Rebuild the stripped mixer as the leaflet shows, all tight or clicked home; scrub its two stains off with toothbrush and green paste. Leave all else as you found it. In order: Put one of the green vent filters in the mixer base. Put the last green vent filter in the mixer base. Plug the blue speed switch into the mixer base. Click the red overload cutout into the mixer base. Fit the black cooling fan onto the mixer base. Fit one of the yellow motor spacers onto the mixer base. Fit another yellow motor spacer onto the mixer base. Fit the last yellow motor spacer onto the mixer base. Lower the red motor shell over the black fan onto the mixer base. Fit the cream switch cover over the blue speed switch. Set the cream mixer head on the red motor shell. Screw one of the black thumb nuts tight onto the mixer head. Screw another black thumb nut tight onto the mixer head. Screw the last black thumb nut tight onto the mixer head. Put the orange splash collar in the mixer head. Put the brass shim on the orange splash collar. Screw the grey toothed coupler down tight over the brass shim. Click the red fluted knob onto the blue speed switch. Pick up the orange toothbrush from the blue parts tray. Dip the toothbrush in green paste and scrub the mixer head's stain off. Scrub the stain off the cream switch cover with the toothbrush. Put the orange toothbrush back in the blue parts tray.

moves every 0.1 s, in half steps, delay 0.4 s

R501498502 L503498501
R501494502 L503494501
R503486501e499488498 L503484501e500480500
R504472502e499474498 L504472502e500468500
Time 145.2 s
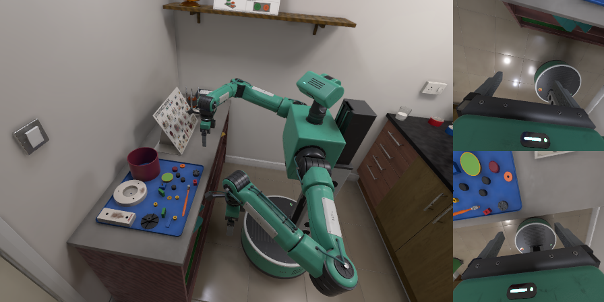C539 R483676491500600500512500599110e525634574 L517689374500600500512500599110e585655315

R504460502e499464498 L504460502e500456500
R504452502e499458498 L504452502e500446500
R501444502e499452496 L503442501e502436499
R501448502e499456496 L503448501e502442499
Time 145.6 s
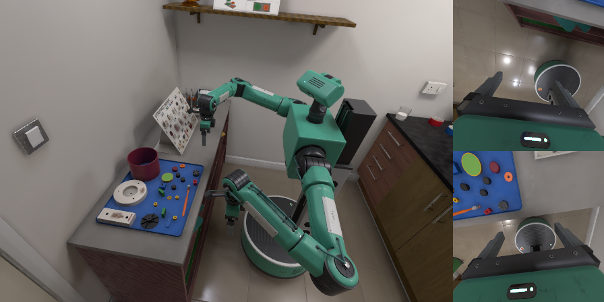C539 R482674491500600500512500599110e525633574 L516686373501600500512500599110e585654315

R503458501e498462497 L503460501e502454499
R503458501e499462498 L503460501e502452499
R501460502e499462498 L503458501e500452500
R502460503e499462498 L506458501e500454500
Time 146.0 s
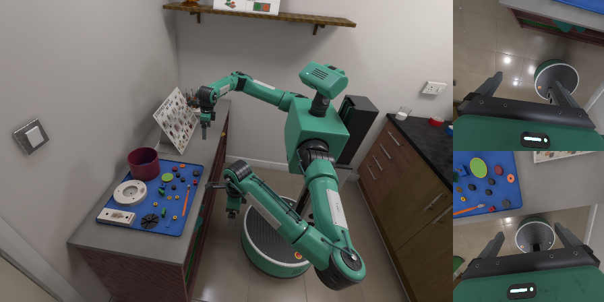C539 R482663492500600500512500599110e525623574 L516676374500600500512500599110e585644315

R502460503e499462498 L506458501e502454499
R504458502e499462498 L503460501e500452500
R504458502e499460498 L501456502e500450500
R501456502e499458498 L503454501e500450500
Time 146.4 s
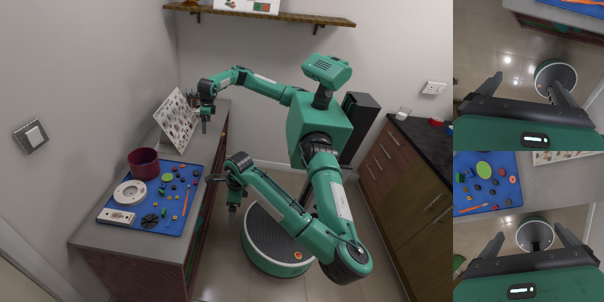C539 R482655491500600500512500599110e525615574 L516667374501600500512500599110e585635315

R501454502e498458497 L506454501e500450500
R503456501e499458498 L504458502e500452500
R504466502e499462498 L503466501e500458500
R502478503e499474498 L503476501e502470499
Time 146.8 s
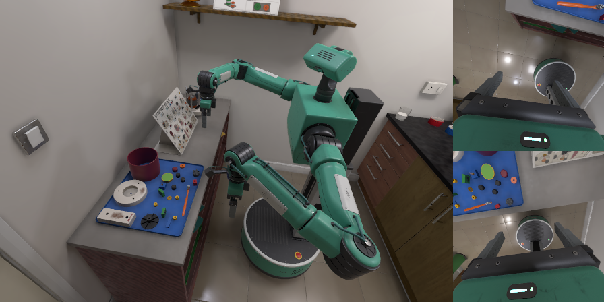C539 R483646491500600500512500599110e525606574 L516658374500600500512500599110e585626315

hold
hold
hold
hold
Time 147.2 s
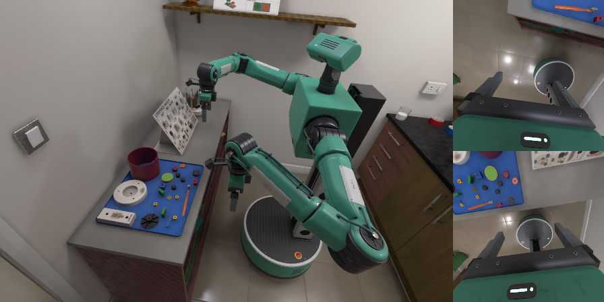C539 R483638492500600500512500599110e525596574 L516650373500600500512500599110e585617315

hold
R504496502
B502497506
B507493518
B512488531
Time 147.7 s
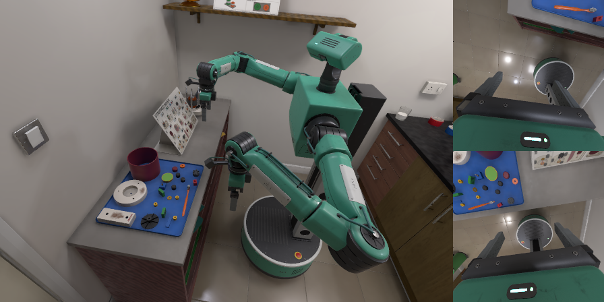C539 R482637492500600500512500599110e525595574 L516650374501600500512500599110e585616315

B517484542
B521480552
B524477561
B526475568
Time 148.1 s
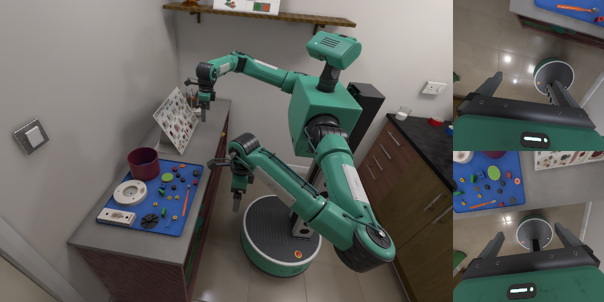C539 R481637489500600500510500600110e522595573 L518650372500600500509500600110e588616315

B529473573
B530473575
R501498502 B531472576
B530473574
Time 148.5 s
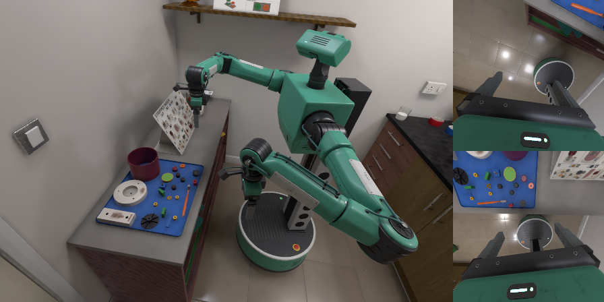C539 R471637474500600500492500600110e500595565 L528650365501600500491500600110e604615320

B528474571
B525476565
B522479556
B518483547
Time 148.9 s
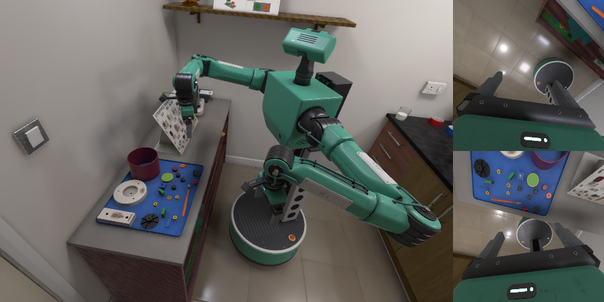C539 R463637452500600500470500595110e470595547 L543650359500600500469500595110e627616332

B513487535
B509491523
L505496504 B504496511
hold
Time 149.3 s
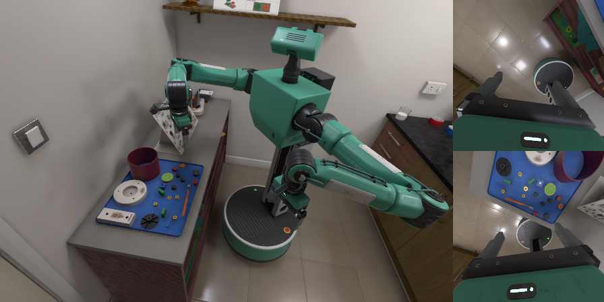C539 R460637432500600500452500588110e449595526 L556650356500600500452500588110e645617346

hold
hold
hold
hold
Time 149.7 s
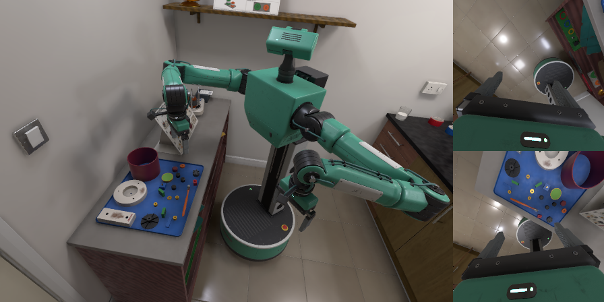C539 R460637426500600500447500585110e441595517 L560649355500600500447500585110e651617353

hold
hold
R493510493499508498460
R482528481501516497460
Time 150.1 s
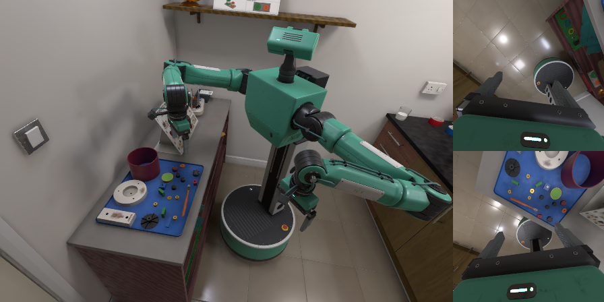C539 R460637426500600500447500585110e442595517 L561649355500600500447500585110e651616353

R472558470501522494460
R467584462500526493473
R464600459500528493500
R464606459501530494500
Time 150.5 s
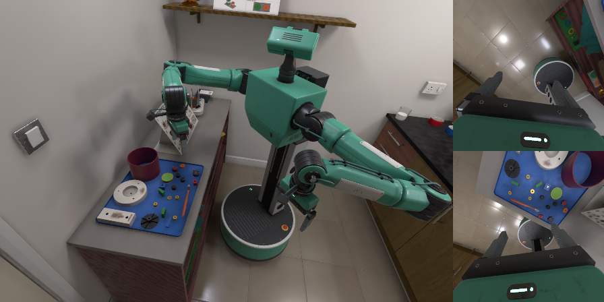C539 R459639425501600500451501587085e442595517 L561649356500600500447500585110e651616353

R468610461501530494500
R467610462499528496500
R467610462501526494500
R467610462501526494500
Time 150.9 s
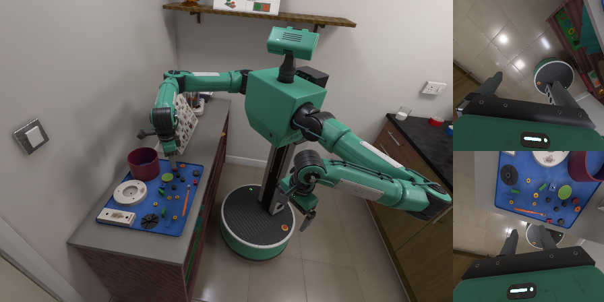C539 R452655417505600500466502594047e442605511 L560650355501600500447500585110e651616353

R471608464501526494500
R475602471501522497500
R482582478501516497500
R489558488499510498500
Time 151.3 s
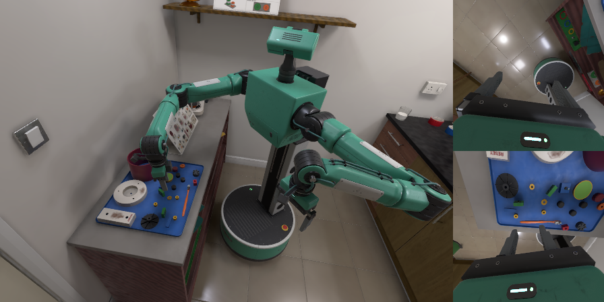C539 R444682407511599500490501599047e446619501 L561649356500600500447500585110e651616353

R495530496
hold
hold
hold
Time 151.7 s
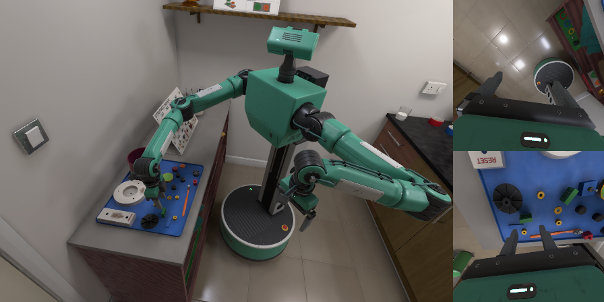C539 R439703401514599500504499600047e454631491 L561649355500600500447500585110e651616353

hold
hold
R502496503
hold
R502496506
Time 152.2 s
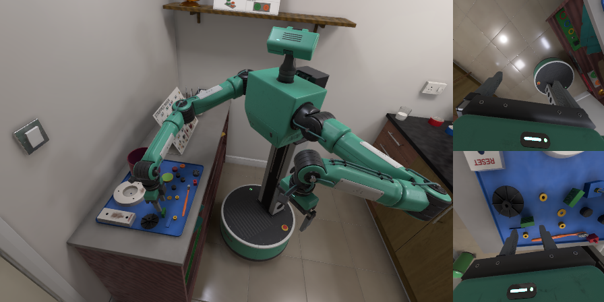C539 R438705400514599499505500600047e455633490 L561649355500600500447500585110e651616353

R501496504
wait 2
R506530501501498502500
R511560498
R508560497
